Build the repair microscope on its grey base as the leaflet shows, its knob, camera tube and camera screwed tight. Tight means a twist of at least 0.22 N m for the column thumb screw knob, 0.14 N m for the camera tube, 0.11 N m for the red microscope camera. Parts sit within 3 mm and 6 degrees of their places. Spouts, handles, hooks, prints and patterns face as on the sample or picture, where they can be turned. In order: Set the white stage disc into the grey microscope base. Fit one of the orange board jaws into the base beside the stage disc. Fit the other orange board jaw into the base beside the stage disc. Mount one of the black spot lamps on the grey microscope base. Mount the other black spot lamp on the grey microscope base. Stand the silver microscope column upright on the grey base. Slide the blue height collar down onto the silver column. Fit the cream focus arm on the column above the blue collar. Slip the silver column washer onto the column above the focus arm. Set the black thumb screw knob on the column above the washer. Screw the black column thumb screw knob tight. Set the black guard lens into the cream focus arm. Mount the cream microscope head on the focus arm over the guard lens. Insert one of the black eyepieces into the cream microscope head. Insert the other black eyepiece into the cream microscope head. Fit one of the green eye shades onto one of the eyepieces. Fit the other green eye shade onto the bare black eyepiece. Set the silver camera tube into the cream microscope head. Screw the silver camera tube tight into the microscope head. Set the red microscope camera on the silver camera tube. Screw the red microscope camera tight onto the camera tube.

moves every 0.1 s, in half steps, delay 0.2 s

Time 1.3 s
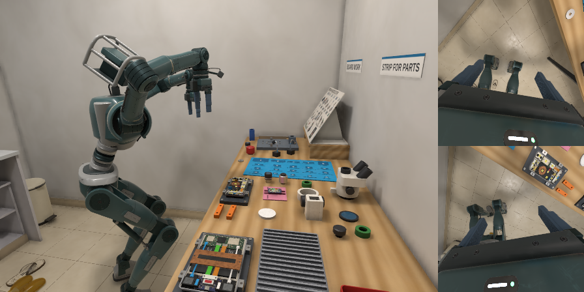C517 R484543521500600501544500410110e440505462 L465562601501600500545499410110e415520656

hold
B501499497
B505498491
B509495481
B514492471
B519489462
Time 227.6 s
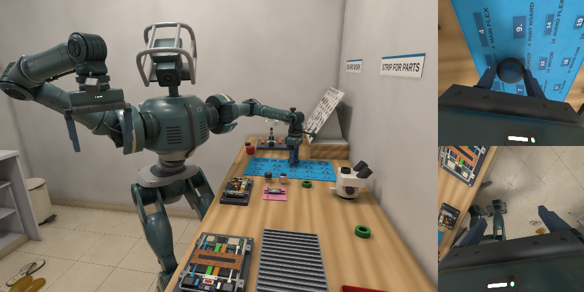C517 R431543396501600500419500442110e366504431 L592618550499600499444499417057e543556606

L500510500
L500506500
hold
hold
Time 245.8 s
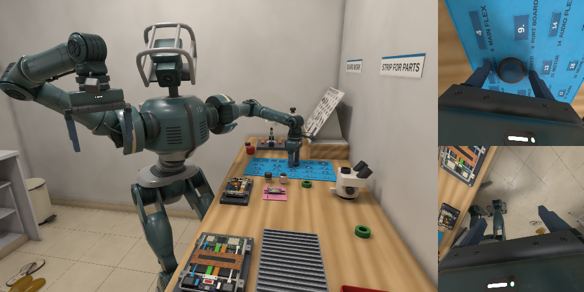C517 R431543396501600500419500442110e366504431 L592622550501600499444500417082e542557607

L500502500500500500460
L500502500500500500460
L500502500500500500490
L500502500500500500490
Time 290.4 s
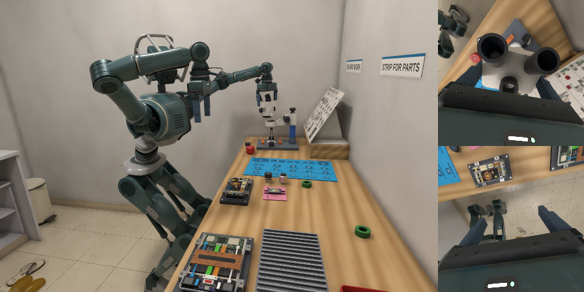C517 R487543470500600500477500403110e414504453 L574558639502600500593498536102e506522668

L508494498500462498500
L508496498500462500500
L508496498500462500500
L506494499500462500500
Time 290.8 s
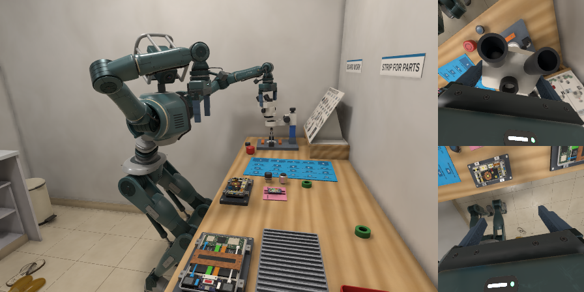C517 R487543470501600500477500403110e414504453 L576558639503600499580498560102e507521667

L506494499498462498500
L506496499498462498500
L508496498500462500500
L508496498500462500500
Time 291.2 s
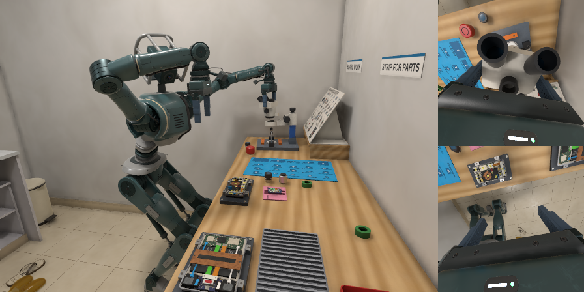C517 R487543470500600500477500403110e414504453 L578558639503600499560499580102e508521665

L508494498500464500500
L504496501498468500500
L504494499498474498500e499496496
L502494500500484498500
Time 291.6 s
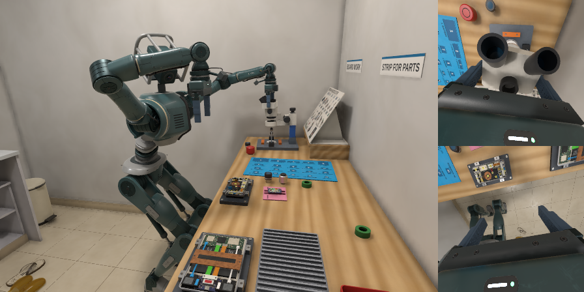C517 R487543470500600500477500403110e414504453 L580559639503600499536500593102e509521664

L500492498500492500500
L500492498500496500500
L500494498500498500500
hold
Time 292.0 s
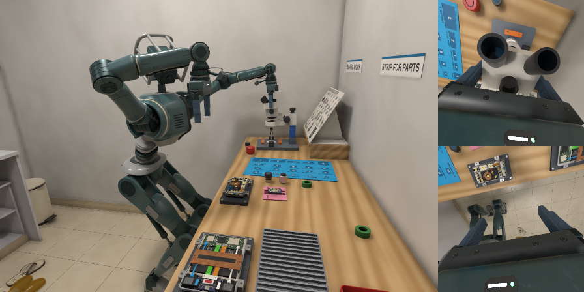C517 R487543470500600500477500403110e414504453 L580559639504600499522501597102e509521663

hold
L498492500
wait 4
L500492498
L499492496500498500500
hold
L498492498
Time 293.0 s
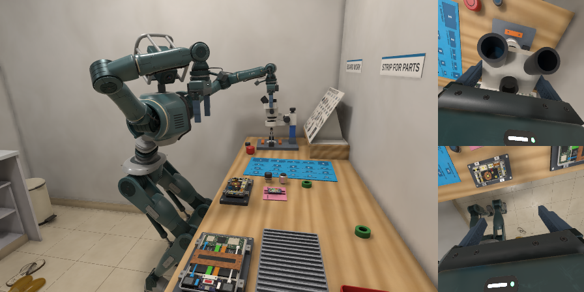C517 R487543470500600500477500403110e414504453 L581559639503600499522501598102e509521663

hold
L498494500
L493506497502498498500
L489516496502496498500
L489510498
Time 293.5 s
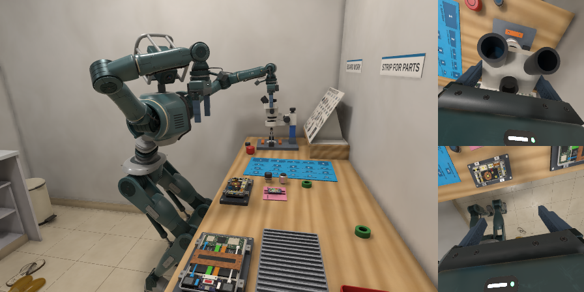C517 R487543470500600500477500403110e414504453 L581559638503600499521501598102e509521663

L494500499
L498496498
L500500498
L500502500
